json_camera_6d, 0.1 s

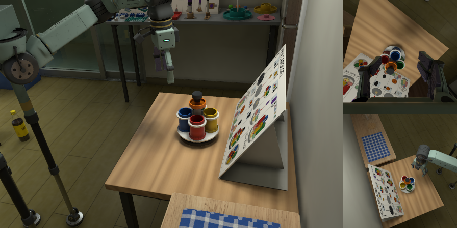R -16 -130 942, 8 83 55, -28 -51 81, 88. Camera 662, -7 -83 -56
{"arm": {"position": [-0.016, -0.130, 0.942], "rotation": [-0.955, 0.221, -0.195, -0.284, -0.514, 0.809], "gripper": 0.088}}

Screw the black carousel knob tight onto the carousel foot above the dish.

{"arm": {"position": [-0.025, -0.133, 0.942], "rotation": [-0.937, 0.246, -0.249, -0.343, -0.507, 0.791], "gripper": 0.088}}
